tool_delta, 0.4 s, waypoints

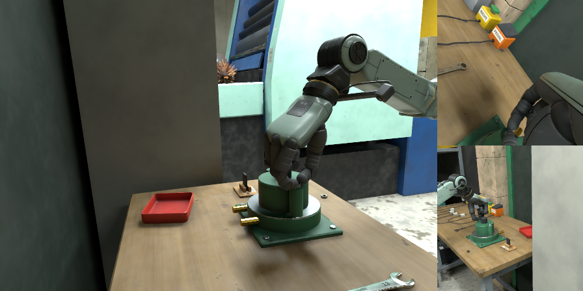R 129 195 514, -6 99 9, -82 0 -57, 0, tips 22 42 129, 25 69 130, 8 52 81, -13 50 71. Camera 1110, -1 21 98, 100 5 0

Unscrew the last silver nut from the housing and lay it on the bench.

R501501500496500460500t500503499i500498499m500501497r500501497
